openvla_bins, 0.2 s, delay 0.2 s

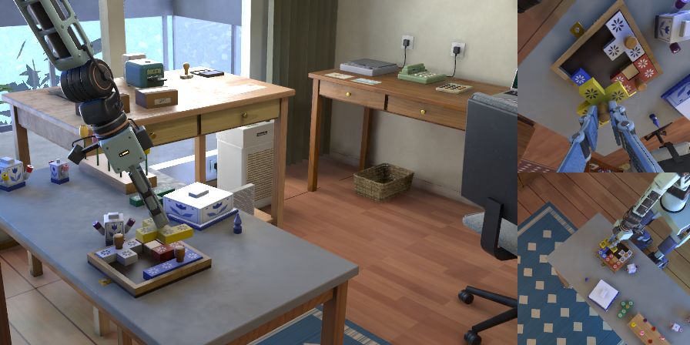R -191 77 1153, 36 83 43, -30 -33 89, 19. Camera 602, 2 -94 -35

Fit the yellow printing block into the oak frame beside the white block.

126 143 135 129 125 127 0
